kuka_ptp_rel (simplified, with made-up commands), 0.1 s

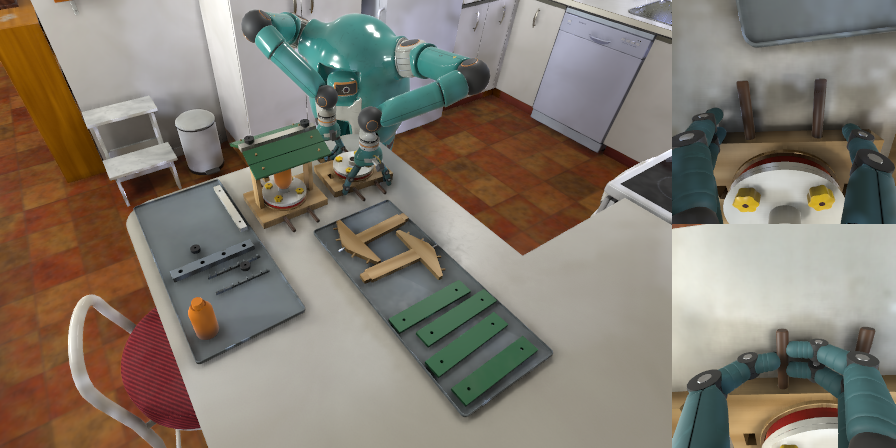R joints 126 20 -108 103 -70 53 128, 340 79 4, 1 1 -100, -85 53 0, 4, tips 0 -12 128, 12 10 130, -12 9 130. L joints 100 78 -96 115 -84 70 18, 421 269 21, 0 0 -100, 79 -61 0, 126, tips 0 75 145, 12 -74 147, -12 -74 146. Torso joints 471. Base. Camera 1402 715 874, -63 -36 -69, -49 87 0

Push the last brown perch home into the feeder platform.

R: PTP_REL {A1 0.08, A2 0.12, A3 -0.02, A4 0.27, A5 -0.05, A6 -0.07, A7 0.14}
R: GRIP(0.0)
